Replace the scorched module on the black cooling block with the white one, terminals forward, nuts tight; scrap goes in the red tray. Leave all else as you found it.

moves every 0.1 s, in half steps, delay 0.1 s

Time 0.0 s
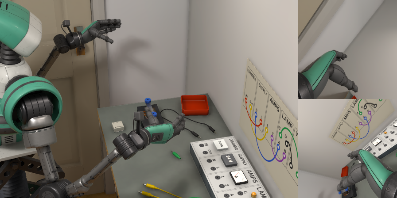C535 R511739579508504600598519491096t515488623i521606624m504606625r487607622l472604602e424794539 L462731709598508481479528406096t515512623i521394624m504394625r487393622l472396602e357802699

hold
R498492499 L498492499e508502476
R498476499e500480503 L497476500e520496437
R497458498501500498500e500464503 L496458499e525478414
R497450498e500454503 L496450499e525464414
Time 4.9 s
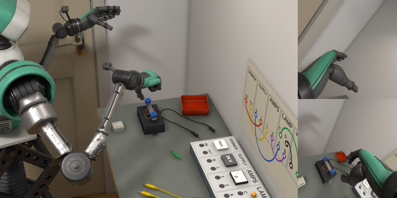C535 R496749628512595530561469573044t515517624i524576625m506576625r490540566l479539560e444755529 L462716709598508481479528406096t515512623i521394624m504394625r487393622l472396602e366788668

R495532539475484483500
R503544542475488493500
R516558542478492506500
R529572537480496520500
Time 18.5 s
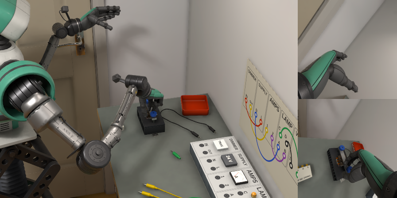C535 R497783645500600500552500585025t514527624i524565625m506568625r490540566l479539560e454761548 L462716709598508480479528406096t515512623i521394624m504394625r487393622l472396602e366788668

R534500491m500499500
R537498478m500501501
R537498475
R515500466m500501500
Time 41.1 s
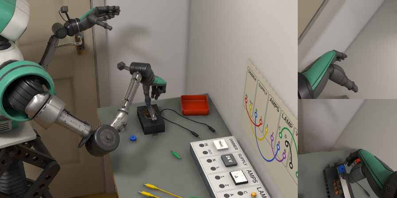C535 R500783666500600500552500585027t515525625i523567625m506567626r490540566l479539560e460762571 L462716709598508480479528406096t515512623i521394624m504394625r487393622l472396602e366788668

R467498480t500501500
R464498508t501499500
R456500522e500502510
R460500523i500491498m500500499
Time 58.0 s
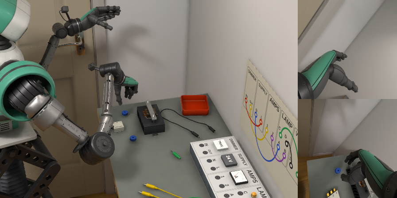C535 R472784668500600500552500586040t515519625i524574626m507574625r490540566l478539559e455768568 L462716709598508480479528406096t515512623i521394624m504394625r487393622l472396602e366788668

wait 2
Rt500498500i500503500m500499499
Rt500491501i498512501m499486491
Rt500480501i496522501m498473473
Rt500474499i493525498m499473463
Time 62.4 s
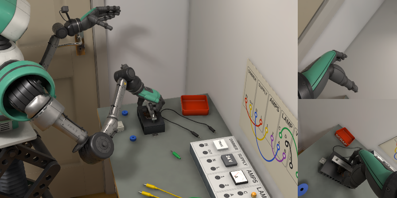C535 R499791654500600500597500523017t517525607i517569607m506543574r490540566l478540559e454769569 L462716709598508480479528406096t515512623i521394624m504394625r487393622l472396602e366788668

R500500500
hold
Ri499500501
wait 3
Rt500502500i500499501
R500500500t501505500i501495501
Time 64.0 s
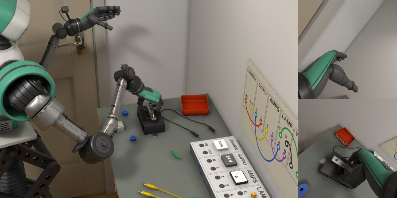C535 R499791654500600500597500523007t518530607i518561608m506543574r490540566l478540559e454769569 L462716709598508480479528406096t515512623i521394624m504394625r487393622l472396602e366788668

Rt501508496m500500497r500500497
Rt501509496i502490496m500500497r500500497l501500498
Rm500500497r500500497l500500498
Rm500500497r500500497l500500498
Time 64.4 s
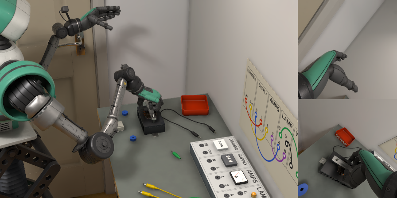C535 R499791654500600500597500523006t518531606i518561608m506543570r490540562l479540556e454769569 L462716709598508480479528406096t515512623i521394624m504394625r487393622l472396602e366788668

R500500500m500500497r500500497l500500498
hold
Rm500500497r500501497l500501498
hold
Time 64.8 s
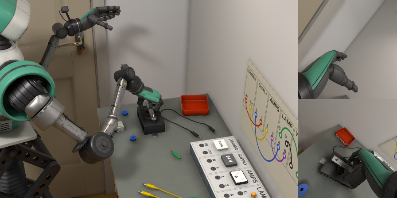C535 R499791654500600500597500523006t518531607i519561608m506543567r490540559l479540554e454769569 L462716709598508480479528406096t515512623i521394624m504394625r487393622l472396602e366788668

R500496500
R500492500i501490495m500501498r499501499l500501499
R500488500
R500482500
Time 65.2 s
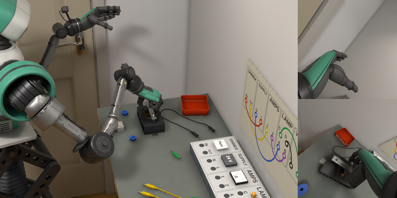C535 R499790654500600500597500523006t518532607i518561608m506544564r490541557l478541552e454768569 L462716709598508480479528406096t515512623i521394624m504394625r487393622l472396602e366788668

R498476499m500501499r500502499
R498472499
R498468486
R498464466
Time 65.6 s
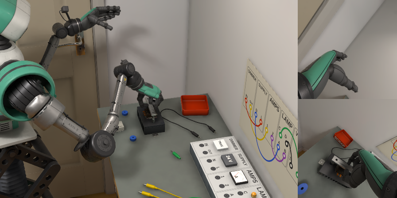C535 R499785654500600500597500523007t518531607i518561608m506545562r490543556l478542551e455767570 L462716709598508480479528406096t515512623i521394624m504394625r487393622l472396602e366788668

R497476435
R494494408
R493504394
R493506390500500503500
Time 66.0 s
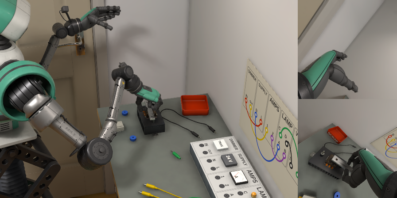C535 R498782638500600500597500523007t518531607i518561608m506545562r490543556l478542551e454766559 L462716709598508480479528406096t515512623i521394624m504394625r487393622l472396602e366788668

R495506391
R494506392
R494522402
R494542415
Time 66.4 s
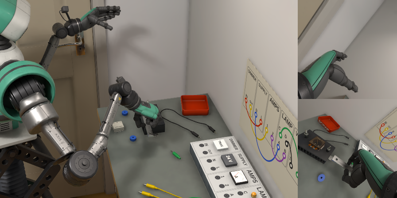C535 R497783615500600500597500523007t518531607i518561608m506545562r490543556l478542551e446759534 L462716709598508480479528406096t515512623i521394624m504394625r487393622l472396602e366788668

R495568446
R497588478e470502480
R498586496e481518498
R497566500
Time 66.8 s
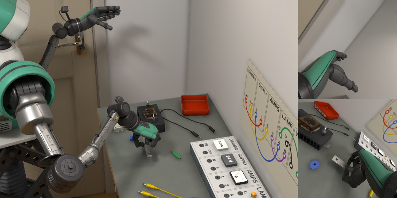C535 R496799606499600500597501523007t518531607i518561608m506545562r490543556l478542551e437754522 L462716709598508480479528406096t515512623i521394624m504394625r487393622l472396602e366788668

R497538500
R498514499
hold
hold
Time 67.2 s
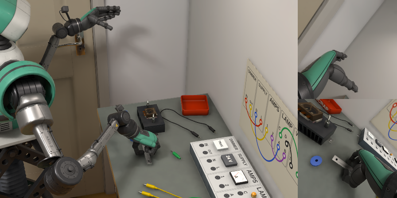C535 R496806606499600500597501523007t518531607i518561608m506545562r490543556l478542551e435756522 L462716709598508480479528406096t515512623i521394624m504394625r487393622l472396602e366788668

hold
R500500500t500508496i502489494l500500499
R500504500
R500506500
R500506500
R500506500
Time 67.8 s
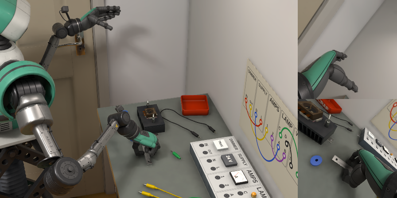C535 R496806606500600500597500523007t518531607i518561608m506545562r490543556l478542551e435757522 L462716709598508480479528406096t515512623i521394624m504394625r487393622l472396602e366788668

R500498500
hold
R500500500
hold
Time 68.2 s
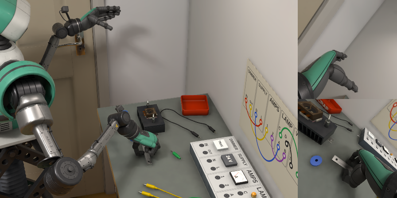C535 R496806606499600500597501523007t518531607i518561608m506545562r490543556l478542551e435757522 L462716709598508480479528406096t515512623i521394624m504394625r487393622l472396602e366788668

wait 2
Rt500504498i501494497
Rt500501500i500499500
Rt500499500i500501500
Rt500498500i500502500
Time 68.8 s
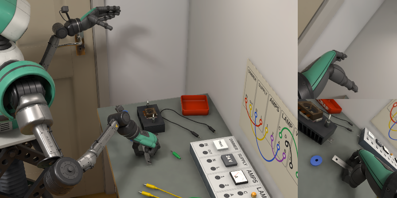C535 R496806606500600500597500523007t518531607i518561608m506545562r490543556l478542551e435757522 L462716709598508480479528406096t515512623i521394624m504394625r487393622l472396602e366788668

Rt500497500i500502500
Rt500497501i500503500
Rt499494500i499509500m500499504r500498504l501499503
Rt499496499i499509499m500498507r500499503l500499503
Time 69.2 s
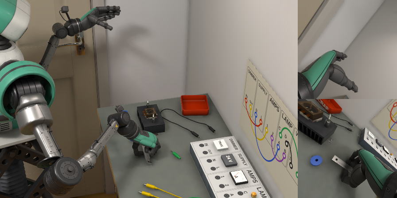C535 R496806606499600500597501523011t518528607i518563608m506545562r490543556l478542551e435757522 L462716709598508480479528406096t515512623i521394624m504394625r487393622l472396602e366788668

Ri499508499m500498507r500498507l501498506
Ri499503500m500500506l500499503
R500496500i500499500m500500505r500500504
R500492500i500497500r500500502l500500502
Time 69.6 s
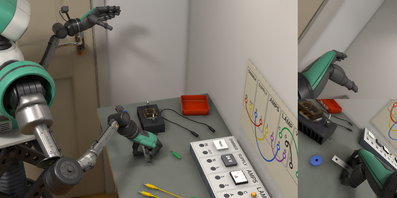C535 R496807606499600500597501523019t517524606i517573607m506543571r490540563l478539556e435757522 L462716709598508480479528406096t515512623i521394624m504394625r487393622l472396602e366788668

R500488500i500497500m500500502r500500502
R500484500
R500472500l501500502
R502452501r500500501
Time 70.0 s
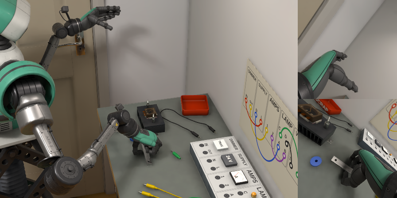C535 R496804606500600500597500523018t517524606i517570607m506543574r490541565l478539558e435756522 L462716709598508480479528406096t515512623i521394624m504394625r487393622l472396602e366788668

R502440501
R499442502
R500460500
R500480500
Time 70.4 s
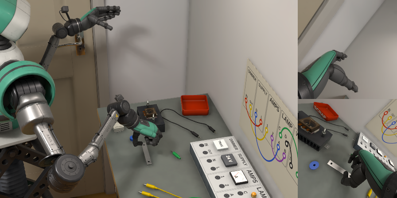C535 R496793606500600500597500523017t517524606i517569607m506543574r490541566l479539559e437753522 L462716709598508480479528406096t515512623i521394624m504394625r487393622l472396602e366788668

hold
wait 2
Rt500500501i500501502
Rt500495509i498508511
Rt502482517i498522517
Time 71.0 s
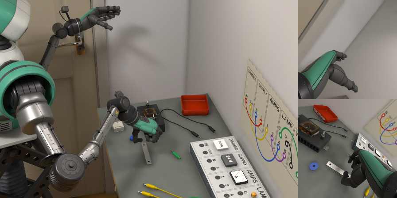C535 R496791606500600500597500523018t517524607i517570608m506543574r490541566l479539559e438752522 L462716709598508480479528406096t515512623i521394624m504394625r487393622l472396602e366788668

Rt499470515i499528513
Rt499472507i500521505
Rt497482500i501513499
hold
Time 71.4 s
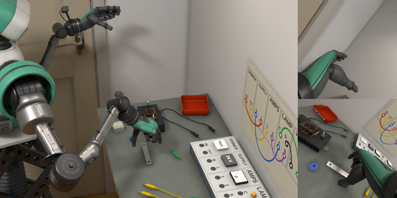C535 R496791606500600500597500523062t517495625i515600625m506543574r490541566l479539559e438752522 L462716709598508480479528406096t515512623i521394624m504394625r487393622l472396602e366788668

hold
hold
hold
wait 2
R500478500498484496500t500509502i500491502
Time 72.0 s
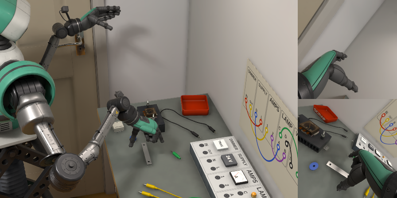C535 R496791606500600500597500523072t515488623i515606624m506543574r490541566l479539559e438752522 L462716709598508480479528406096t515512623i521394624m504394625r487393622l472396602e366788668

R499458502496468492500t500515502i500485502
R499450504496462492500t500516501i500484501
R500452510495462494500t499511500i499489500
R499462524496462492500t499510500i499489500
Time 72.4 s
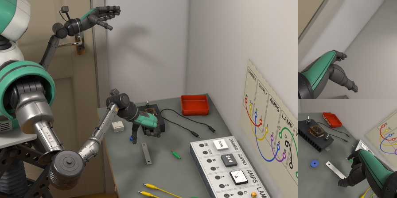C535 R496784606504600498591497541050t516502625i516591626m506543574r490541566l479539559e438746518 L462716709598508480479528406096t515512623i521394624m504394625r487393622l472396602e366788668

R499476537496462492500t500505500i500496500
R501488546496462492500t501519498i502482498m500500498r500500498l500500498
R501496548496462492500t500503500i500498500m500501500r500499500l500499500
R500502550495462494500t500505500i500495500l500500501
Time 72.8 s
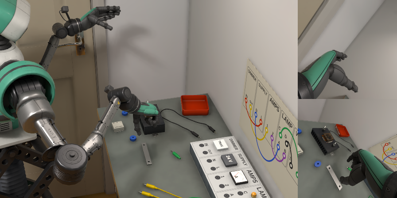C535 R496778613511599496576494565032t515514624i515578625m506543574r490541566l479539559e443741519 L462716709598508481479528406096t515512623i521394624m504394625r487393622l472396602e366788668

R500502553496462492500t500495500i499506500m500500501r500500501
R501502551496462492500
R500502550496462492500
R498502549496462492500
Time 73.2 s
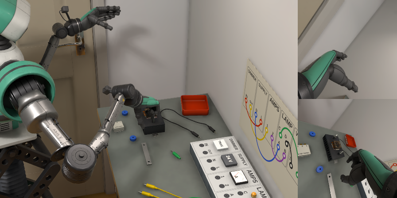C535 R496779624518598496554493584031t515515624i515579625m506544574r490540566l479539560e447747526 L462716709598508481479528406096t515512623i521394624m504394625r487393622l472396602e366788668

R498502549496462492500
R500500550496462492500
R500500550496462492500
R498502549495462494500
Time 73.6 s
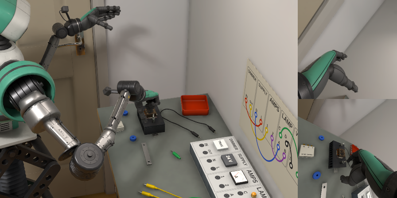C535 R496779635525597499528494596033t515514624i515580625m506544574r490540566l479539560e452753535 L462716709598508481479528406096t515512623i521394624m504394625r487393622l472396602e366788668

R499502547495462494500
R501502548496462492500
R501502548496462492500
R499500547498464493500
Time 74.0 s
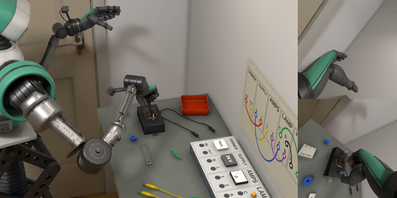C535 R497779645530595503499497600033t515514624i515580625m506544574r490540566l479539560e456756545 L462716709598508481479528406096t515512623i521394624m504394625r487393622l472396602e366788668

R500500543498466493500
R499500527498480496500
hold
R498500499500500500500
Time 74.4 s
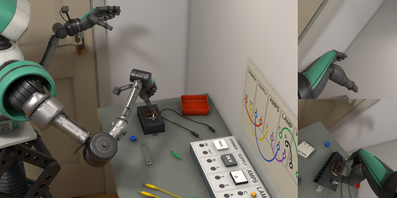C535 R497780654533594508477500597033t515514624i515580625m506544574r490540566l479539560e460757553 L462716709598508481479527406096t515512623i521394624m504394625r487393622l472396602e366788668

hold
hold
hold
R500522500
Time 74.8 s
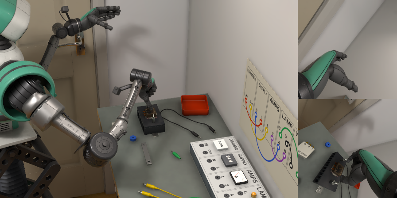C535 R497780654533594508477500597033t515514624i515580625m506544574r490540566l479539560e460757553 L462716709598508480479528406096t515512623i521394624m504394625r487393622l472396602e366788668

R498544499
R498550499
R500542500
R500526500
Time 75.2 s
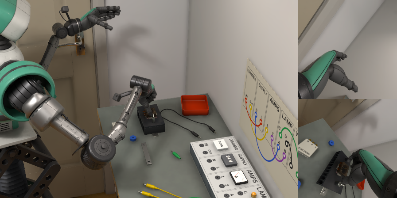C535 R497788654533594508477500597033t515514624i515580625m506544574r490540566l479539560e458759552 L462716709598508480479528406096t515512623i521394624m504394625r487393622l472396602e366788668

hold
hold
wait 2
Rt500504500i500498500
Rt500509500i500492500
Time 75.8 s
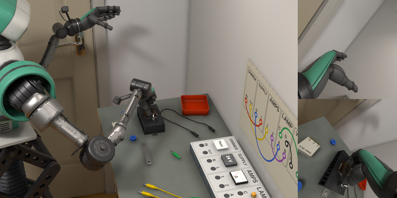C535 R497790654533594508477500597033t515514624i515580625m506544574r490540566l479539560e457760552 L462716709598508480479528406096t515512623i521394624m504394625r487393622l472396602e366788668

Rt500502500i500498500
Rt500505500i501495500m500500499r500500499l500500499
Rt500510499i501491499m500500497r500500497l500500497
Rt501517497i502484497l501500497
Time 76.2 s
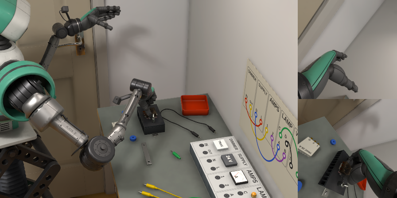C535 R497790654533594508477500597024t515520624i515574625m506544573r490540566l478539559e457760552 L462716709598508480479528406096t515512623i521394624m504394625r487393622l472396602e366788668

Rm500500497r500500497
Rt501518496i501484497m500500497r500500497l501501498
Rm500500497r500500497l501500498
Rm500500497r500500497l500500498
